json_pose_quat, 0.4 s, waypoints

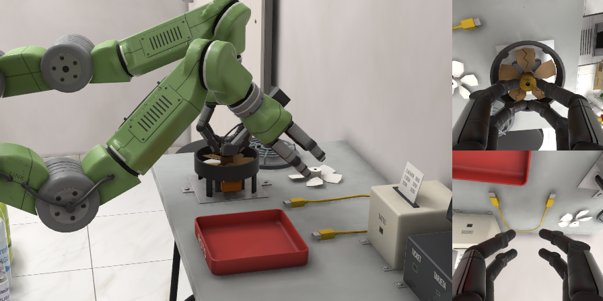R 685 -151 122, 69 6 -73, -8 100 0, 36, tips 18 -26 147, 18 26 146, -18 26 146, -18 -26 147. L 599 47 84, 0 0 -100, -98 19 0, 25, tips 18 21 146, 18 -20 146, -18 -8 141, -18 8 141. Base. Camera 211 -1291 609, 26 90 -36, 96 -28 0
{"right": {"position": [0.685, -0.151, 0.122], "rotation": [0.370, -0.037, 0.928, 0.016], "gripper": 0.036, "thumb": [0.018, -0.026, 0.147], "index": [0.018, 0.026, 0.146], "middle": [-0.018, 0.026, 0.146], "ring": [-0.018, -0.026, 0.147]}, "left": {"position": [0.599, 0.047, 0.084], "rotation": [0.001, 0.636, -0.772, -0.002], "gripper": 0.025, "thumb": [0.018, 0.021, 0.146], "index": [0.018, -0.020, 0.146], "middle": [-0.018, -0.008, 0.141], "ring": [-0.018, 0.008, 0.141]}, "base": [0.000, 0.000, 0.000]}

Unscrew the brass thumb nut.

{"right": {"gripper": 0.037, "index": [0.018, 0.027, 0.147], "middle": [-0.018, 0.027, 0.147]}, "left": {"position": [0.612, 0.036, 0.083], "rotation": [0.002, 0.219, -0.976, 0.002], "gripper": 0.029, "thumb": [0.018, 0.022, 0.146], "index": [0.018, -0.023, 0.146], "middle": [-0.018, -0.018, 0.145], "ring": [-0.018, 0.018, 0.145]}}
